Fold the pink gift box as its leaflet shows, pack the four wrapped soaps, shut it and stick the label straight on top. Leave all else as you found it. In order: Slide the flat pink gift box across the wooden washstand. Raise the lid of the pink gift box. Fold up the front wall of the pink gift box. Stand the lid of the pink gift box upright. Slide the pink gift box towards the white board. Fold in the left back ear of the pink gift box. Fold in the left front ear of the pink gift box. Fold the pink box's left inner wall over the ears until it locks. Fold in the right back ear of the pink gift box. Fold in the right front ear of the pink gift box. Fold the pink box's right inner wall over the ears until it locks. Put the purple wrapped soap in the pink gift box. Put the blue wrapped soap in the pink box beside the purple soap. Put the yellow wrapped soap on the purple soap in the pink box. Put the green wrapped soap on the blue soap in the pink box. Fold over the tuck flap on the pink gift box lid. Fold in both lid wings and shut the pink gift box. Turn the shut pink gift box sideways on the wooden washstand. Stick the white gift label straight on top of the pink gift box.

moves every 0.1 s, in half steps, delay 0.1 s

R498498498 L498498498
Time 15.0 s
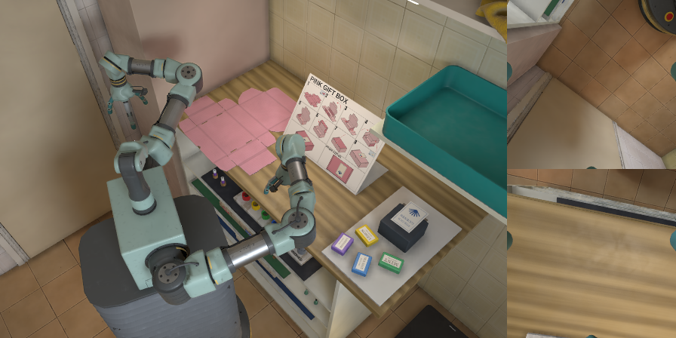C549 R518815493500600500465500594142t500418647i571541647m429541647e519764423 L366796586500600500534500406142t500582647i571459647m429459647e433748572

R498494498 L498492498
R498482498e500486504 L498482498e504486498
R498466496e500470504 L498466496e504470498
R498448496e500452504 L498450496e504454498
R498436496e498444504 L498436496e504444496
R498436498e497442506 L498434498e502442496
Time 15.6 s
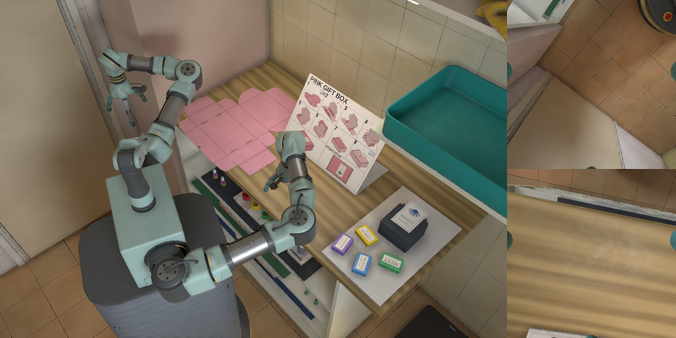C549 R518811493500600500465500594142t500418647i571541647m429541647e519760423 L366792586500600500534500406142t500582647i571459647m429459647e433744572

R498440498e497446506 L498438498e504446496
R498446498e498450504 L498446498e504452498
R498452498e500454504 L498452498e504456498
R498452498e500454504 L498452498e504456498
R498452498e500456504 L498452496e504456498
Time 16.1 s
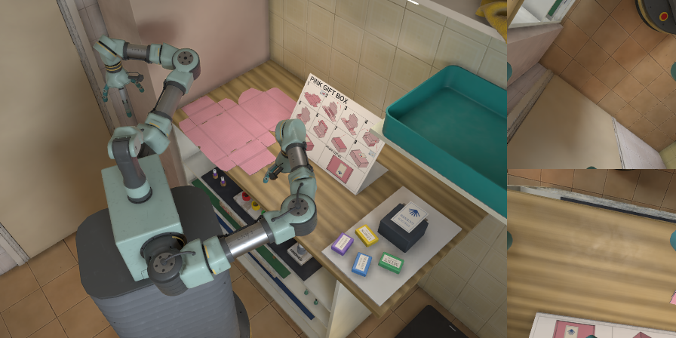C549 R518799493500600500465500594142t500418647i571541647m429541647e518748423 L366779586500600500534500406142t500582647i571459647m429459647e433732572

R498450496e500454504 L498450496e504454498
R498450496e500454504 L498450496e504454498
R498452496e500454504 L498450498e504454498
R498456498e500458504 L498456498e506458501
R498468498e500468504 L498468498e506468503
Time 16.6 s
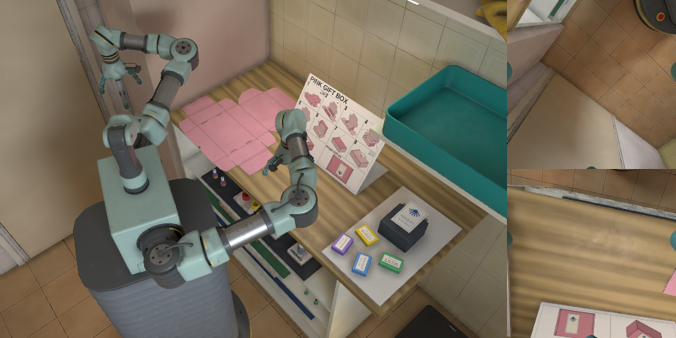C549 R518789493500600500465500594142t500418647i571541647m429541647e518738423 L366769586500600500534500406142t500582647i571459647m429459647e433722572

hold
hold
hold
hold
hold
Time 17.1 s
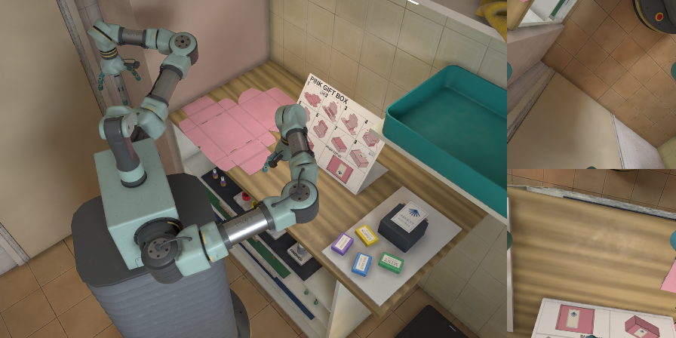C549 R518785493500600500465500594142t500418647i571541647m429541647e519734423 L366766586500600500534500406142t500582647i571459647m429459647e433718572

R498496496
hold
R496498498502498502500
R494500501504492504500
R488504503509486507500
R483508506513480511500e505514492
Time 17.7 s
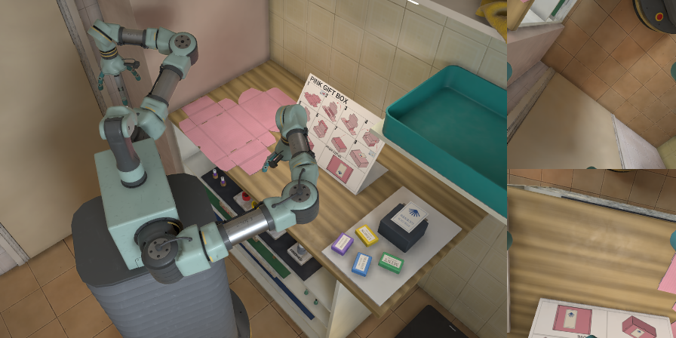C549 R517785493499600500464499593142t500418647i571541647m429541647e519734422 L366766586500600500534500406142t500582647i571459647m429459647e433718572

R477510510519474516500e507520489
R471510513522470518500e507524487
R464510517528464521500e508528477
R458508520536460524500e510536477
R452502522542458526500e511538471
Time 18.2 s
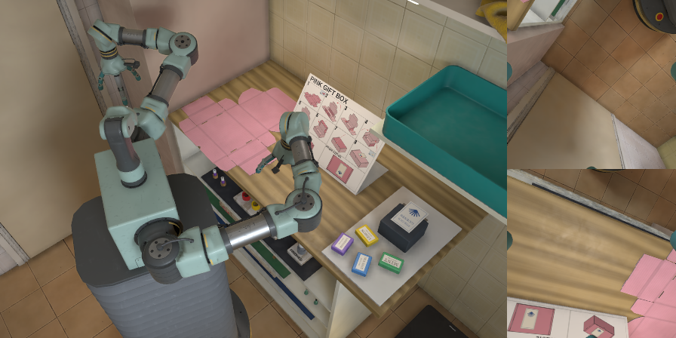C549 R511788497485598514446480582142t500418647i571541647m429541647e520738419 L366766586500600500534500406142t500582647i571459647m429459647e433718572

R447494525550458527500e511544467 Le506496499
R445486525556458527500e510550459
R445478527564460528500e508556455
R447462527572464527500e507558452
R453448526578472526500e505558446
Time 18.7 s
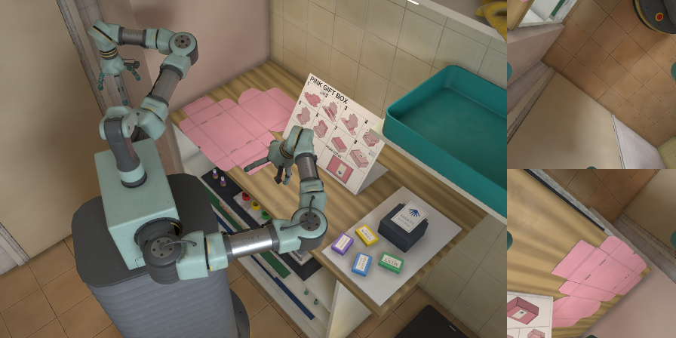C549 R499786503458581540433442547142t500418647i571541647m429541647e523748411 L366766586500600500534500406142t500582647i571459647m429459647e433717572

R464436523582480526500e503558446
R476426518584490524500e500564442
R495414512584500520500e497560443
R514408503585512518500e494560437
R535408493583524516500e490562435
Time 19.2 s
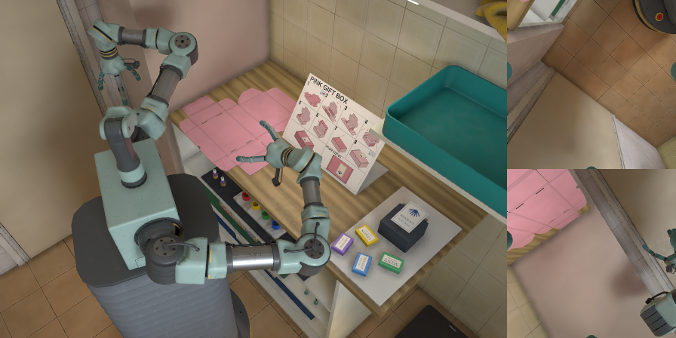C549 R493770509441538571443418496142t500418647i571541647m429541647e524759399 L366766586500600500534500406142t500582647i571459647m429459647e433717572

R556414485577534515500e486562434
R575424475569546513500e482562436
R594438465559554510500e478560434
R607456456547562509500e474558433
R616474445535566507500e472554435
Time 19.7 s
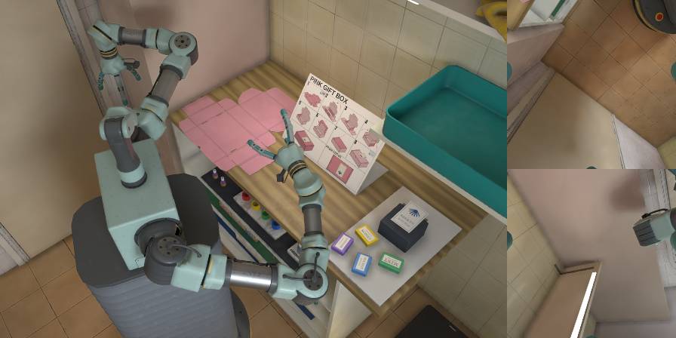C549 R508753506465490593444422470142t500418647i571541647m429541647e521771384 L366765586500600500534500406142t500582647i571459647m429459647e433717572

R621494437523568508500e472548437
R619516431513568507500
R614536424501568506500e469540441
R604552422491564505500e467536443
R592566418481560506500e469528445
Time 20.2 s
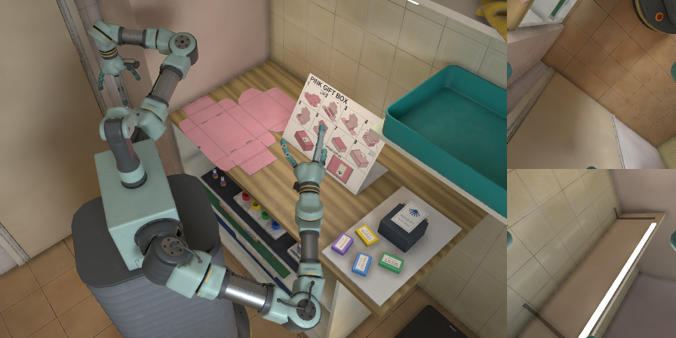C549 R535754493513477596438423490142t500418647i571541647m429541647e515781370 L366766586500600500534500406142t500582647i571459647m429459647e433718572

R578578417473554507500e469524449
R564582418469548507500e471520451
R552584419465540507500e472516455
R539582423463534507500e474514459
R527578428463528507500e477510464
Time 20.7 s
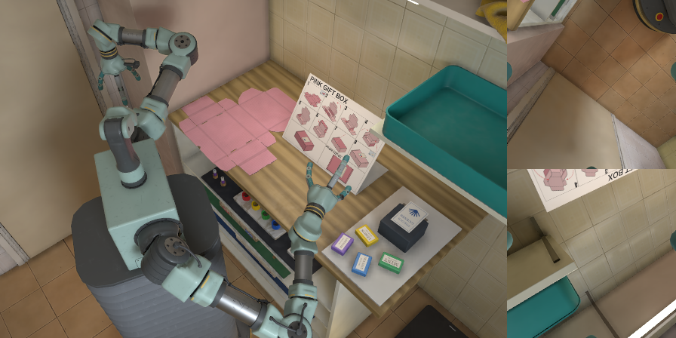C549 R552772476548498588444422528142t500418647i571541647m429541647e509786358 L366766586500600500534500406142t500582647i571459647m429459647e433717572

R518572435465522507500e479508468
R510564441469516505500e481506472
R505554450473512505500e484504476
R500544458478510504500e488502483
R499532468482508502500e493500487
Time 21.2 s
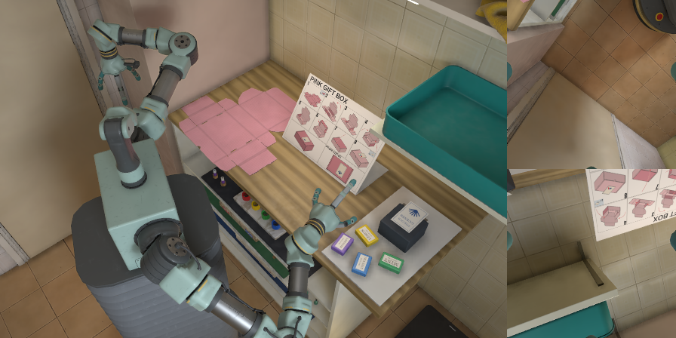C549 R556787463559520578453430554142t500418647i571541647m429541647e504788350 L366766586500600500534500406142t500582647i571459647m429459647e433717572

R498522478488504503500e495502493
R499512486494502501500e498500496
hold
hold
hold
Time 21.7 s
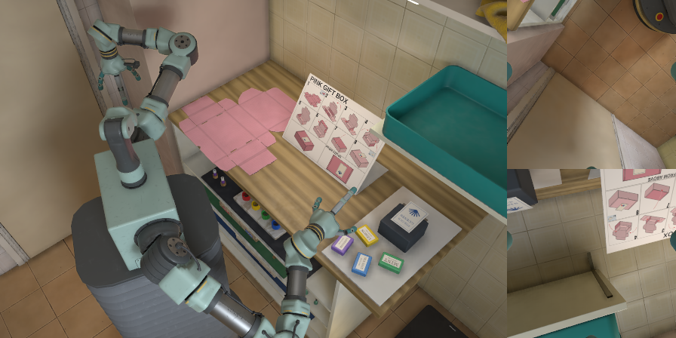C549 R556792460561526575455434560142t500418647i571541647m429541647e503788348 L366766586500600500534500406142t500582647i571459647m429459647e433718572

hold
hold
R496496498
R496494496
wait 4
L500496498502500500500
L502488504506496503500
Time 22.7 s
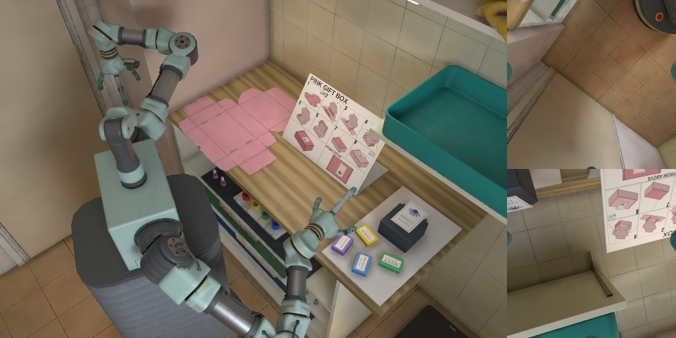C549 R556791459561526575455434560142t500418647i571541647m429541647e503788348 L366766586500600500534500406142t500582647i571459647m429459647e433718572

L509474515516492506500e521500490
L515452528527486509500e532498483
L526428541539480510500e544498476
R498498498 L539400550553476511500e558494465
L557372556566474508500e568492456
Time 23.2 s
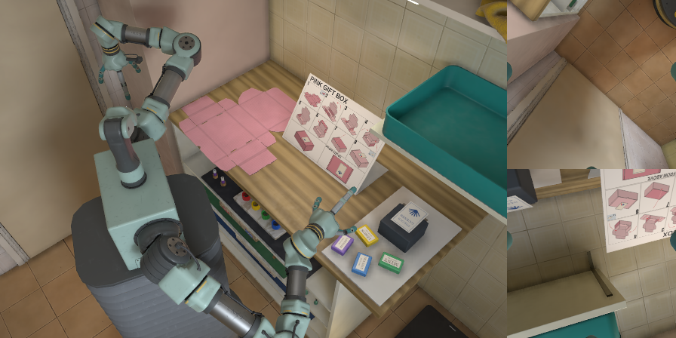C549 R556791460561526575455434560142t500418647i571541647m429541647e503788348 L368759590495599512540513409142t500582647i571459647m429459647e437717570

L575346557580476506500e578492445
L598320550590480501500e584496436
L611298537598492501500e585504432
L617280513603512514500e581514433
L624270488605528532500e574526439
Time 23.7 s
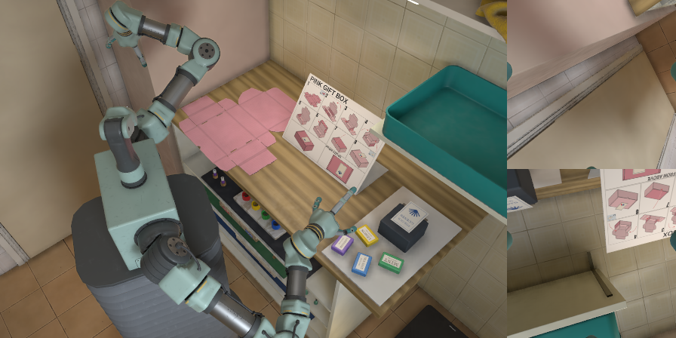C549 R556791460561526575455434560142t500418647i571541647m429541647e503788348 L384726604485576563551560439142t500582647i571459647m429459647e452715559

L637268457606538546500e570530438
L656272422606542550500e568536438
L671288388604544552500e564538438
L680314356602544550500e558544439
L678346336596544549500e552544443
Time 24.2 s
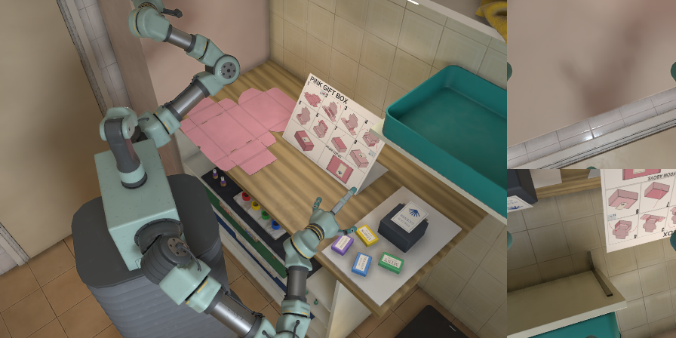C549 R556791459561526575455434560142t500418647i571541647m429541647e503788348 L415676596494507600518598494142t500582647i571459647m429459647e467720546

L667380325588542545500e545544446
L647412325577538539500e539540451
L624440337567532535500e532538457
L598464361554526527500e523534468
L569480392542520522500e516528479
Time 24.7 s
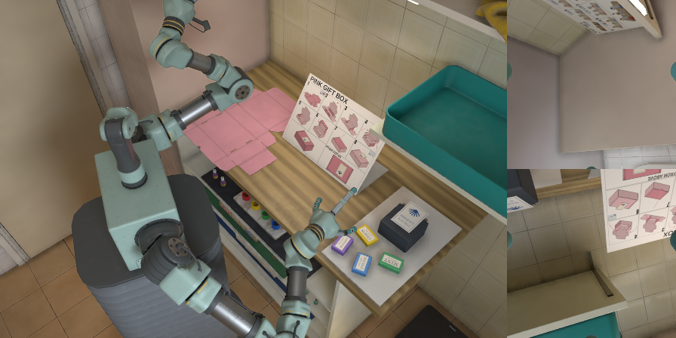C549 R556792459561526575455434560142t500418647i571541647m429541647e502788348 L452650560529452583494585552142t500582647i571459647m429459647e477727534

L543490430527514515500
L519494466515508507500
hold
L496498500
hold
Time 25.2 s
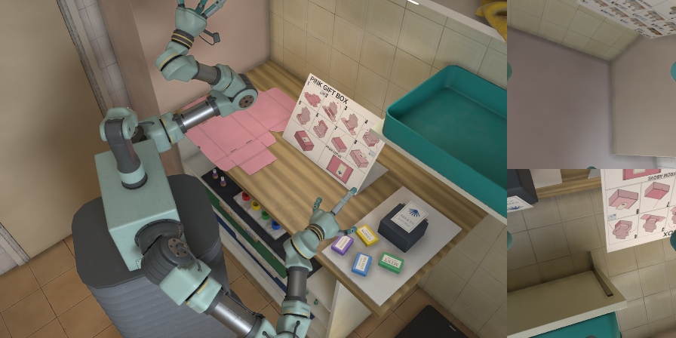C549 R556791459561526575455434560142t500418647i571541647m429541647e503788348 L463647544543441568492572568142t500582647i571459647m429459647e479730530

hold
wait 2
L494496501
L492496501
hold
L494496501
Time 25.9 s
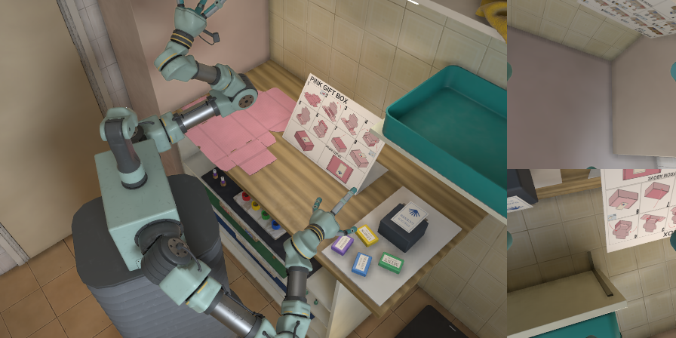C549 R556791459561526575455434560142t500418647i571541647m429541647e503788348 L463647544543440568492572569142t500582647i571459647m429459647e479730530

hold
hold
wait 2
L500498500502500502500
L513500493505502507500
L534502485511506511500e496526520
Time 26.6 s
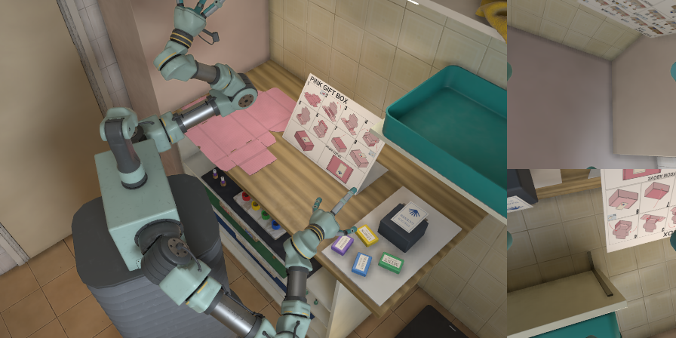C549 R556791459561526575455434560142t500418647i571541647m429541647e503788348 L463646544543440568491572569142t500582647i571459647m429459647e479729530

L559506475516510520500e493534529
L585514468523514528500e486544543
L610528460527518537500e484552543
L631550452530524545500e479564550
L650576446531530555500e475570554
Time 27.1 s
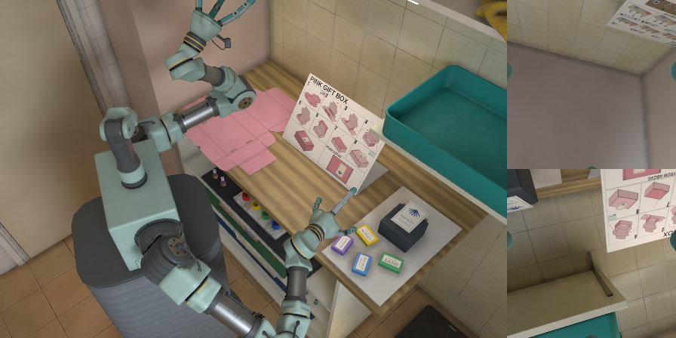C549 R556791459561526575455434560142t500418647i571541647m429541647e502788348 L480650538559441555486559579142t500582647i571459647m429459647e477735535

L662610443530534565500e466574561
L666646442527540573500e460578560
L658686443521542578500e452584564
L644722445514544586500e446584563
L617750451507544591500e438582564
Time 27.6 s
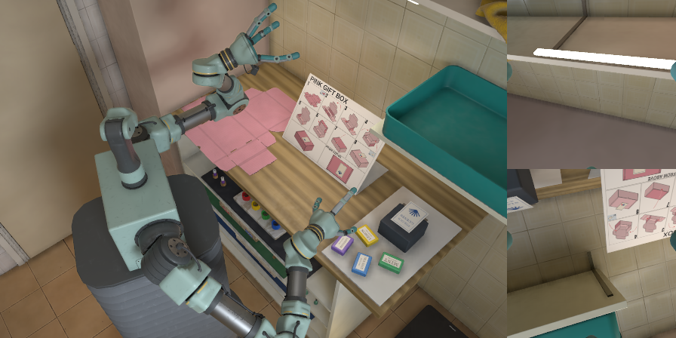C549 R556792459561526575455434560142t500418647i571541647m429541647e503788348 L516679525592472526485535592142t500582647i571459647m429459647e471751547

L587772456501544595500e434576556
L550784461493542596500e428574555
L515784465485536597500e429570549
L483776472477530596500
L454756476473524592500
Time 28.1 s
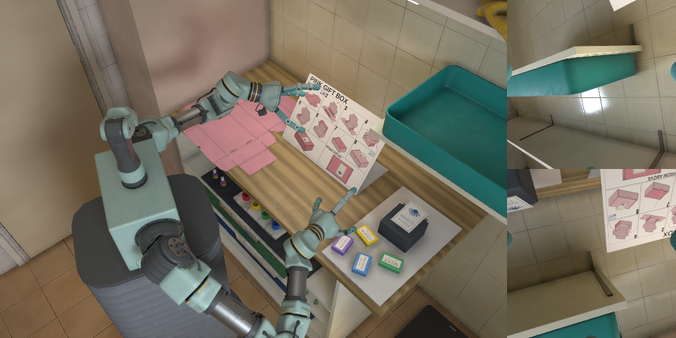C549 R556791459561526575455434560142t500418647i571541647m429541647e502788348 L531739516592538496491531595142t500582647i571459647m429459647e457767559

L436728478472520584500
L425690481473514574500
L425652483476510564500
L435612486479506550500
L449576489484504537500
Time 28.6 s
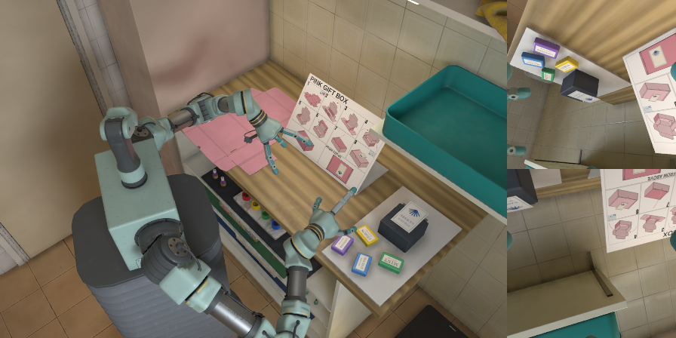C549 R556791459561526575455434560142t500418647i571541647m429541647e502788348 L517785510557578474481543588142t500582647i571459647m429459647e442777566

L468544495492502521500
hold
L494504499
hold
L498496500500500500500
hold
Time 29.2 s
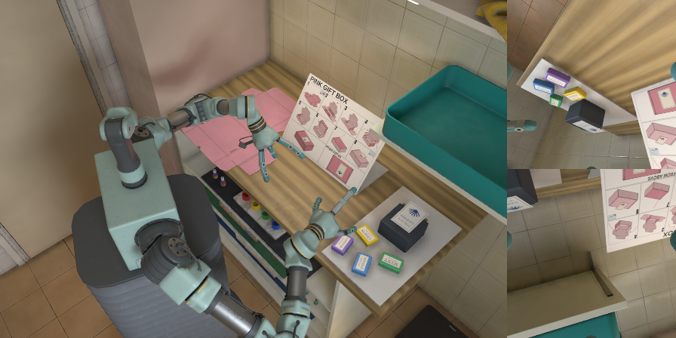C549 R556791459561526575455434560142t500418647i571541647m429541647e502788348 L511793509546583469477545586142t500582647i571459647m429459647e438779567

B500502501
B499509509
B497523521
R495496506498500500500 B494538535
B491550546
B489559555
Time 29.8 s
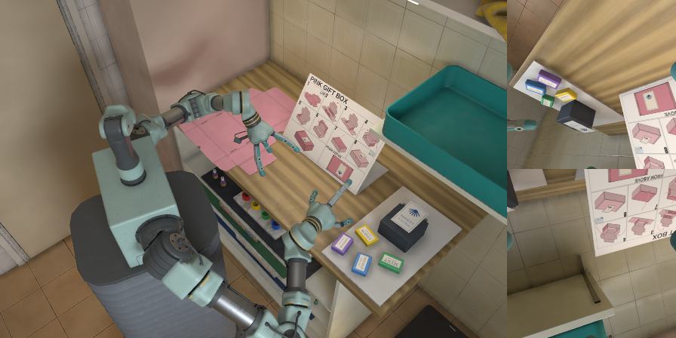C549 R552792472557526578452433557142t500418647i571541647m429541647e503788360 L505793519547584472472544585142t500582647i571459647m429459647e428779576

B488564559
B488565559
B489560556
B490552549
B492542540
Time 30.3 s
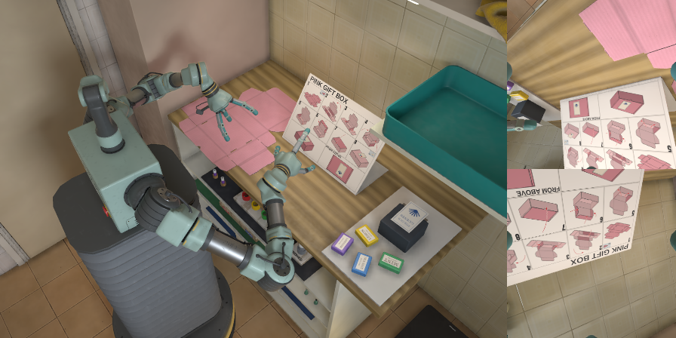C549 R524791528541526587442434548142t500418647i571541647m429541647e500787406 L469793565552583481457545578142t500582647i571459647m429459647e385779603

B495529527
B498514513
hold
hold
hold
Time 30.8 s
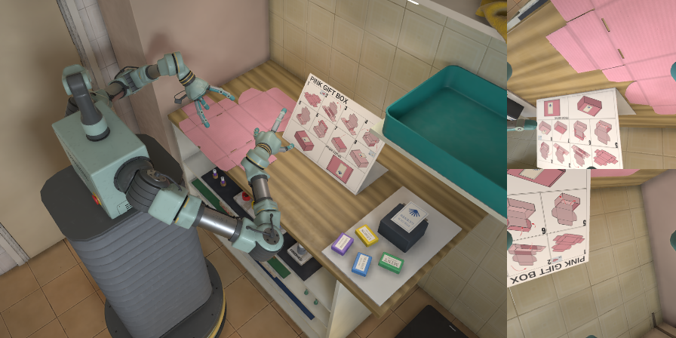C549 R510791548534526590438434543142t500418647i571541647m429541647e496787424 L451793581554583485451545574142t500582647i571459647m429459647e365779612

L494498501
hold
hold
hold
hold
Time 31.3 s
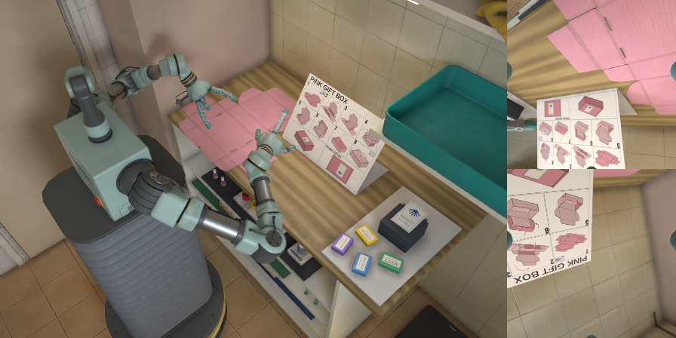C549 R511791547534526590438434542142t500418647i571541647m429541647e496787425 L452793581554583485450545574142t500582647i571459647m429459647e365779612

hold
R498502504496498502500t500507500i494496500m506496500 L499502512500494500500t500492500i493504500m507504500
R495508512491498505500t500512500i490494500m510494500 L497508530498486500500t500488500i489506500m510506500
R492514521487496507500t500511500i490494500m510494500 L495516550498476500500t500489500i490506500m510506500
R491518527485496511500t500509499i491495499m509495499 L496520562498472500500t500492500i491505500m509505500
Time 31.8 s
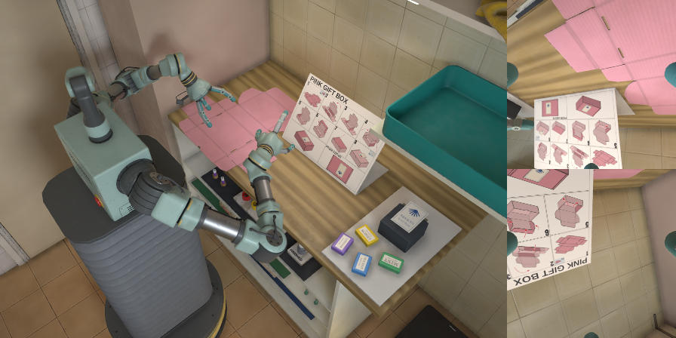C549 R511792548533528590438434543134t500425647i565537647m435537647e497786425 L452794582554583487448545573133t500575647i564463647m435463647e364780612

R493522529483496510500t500506500i491495500m509495500 L496522568498468500500t500494500i490506500m510505500
R493522529483496512500t500505500i490495500m510495500 L495522570498468502500t500495500i490506500m510506500
R493522529481496510500t500505500i490494500m510494500 L497522570496466502500t500495500i491505500m509506500
R493522529481496512500t500507500i490494500m510494500 L497524570496466502500t500493500i490506500m510506500e486516495
R491522529481494512500t500508500i490494500m510494500 L497524570498466500500t500492500i490506500m510506500e489518493
